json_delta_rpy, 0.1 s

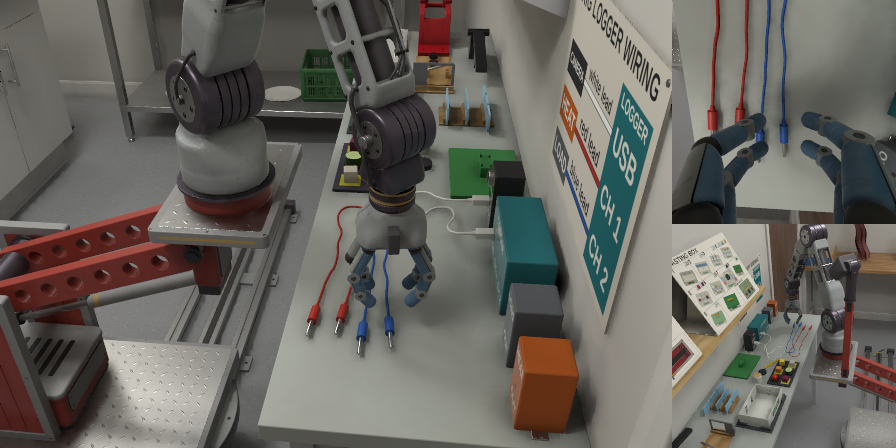R 599 -266 57, 0 4 -100, 99 12 1, 38, tips 18 -27 146, 18 27 146, -18 28 146, -18 -27 146. Base. Camera 624 -989 644, -11 83 -55, 99 12 -2

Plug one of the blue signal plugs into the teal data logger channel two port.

{"arm": {"position": {"x": 0.1, "y": 0.7, "z": -2.5}, "thumb": {"thumb_x": 0.0, "thumb_y": 1.5, "thumb_z": 0.0}, "index": {"index_x": 0.0, "index_y": -1.6, "index_z": 0.0}, "middle": {"middle_x": 0.0, "middle_y": -1.3, "middle_z": 0.0}, "ring": {"ring_x": 0.0, "ring_y": 1.8, "ring_z": 0.1}}}
